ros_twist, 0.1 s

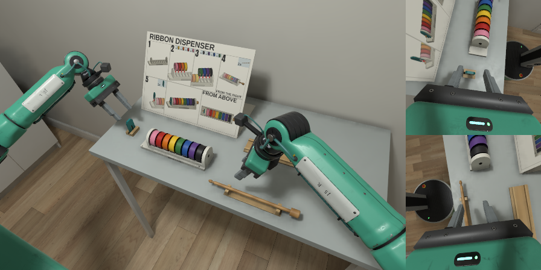R 557 -120 97, 1 45 -89, 100 0 1, 46. L 611 347 104, 0 -60 -80, -100 0 0, 50. Base. Camera 150 -261 695, 58 37 -73, 45 -89 -9

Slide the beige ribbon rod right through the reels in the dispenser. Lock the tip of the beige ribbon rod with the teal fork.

right_twist: {linear: {x: -0.053, y: -0.209, z: 0.000}, angular: {x: 0.34, y: 0.03, z: 0.08}}
right_gripper: {position: 0.046}
left_twist: {linear: {x: 0.000, y: 0.000, z: -0.018}, angular: {x: 0.00, y: 0.00, z: 0.00}}
left_gripper: {position: 0.050}
cmd_vel: {linear: {x: 0.000, y: 0.000}, angular: {z: 0.00}}
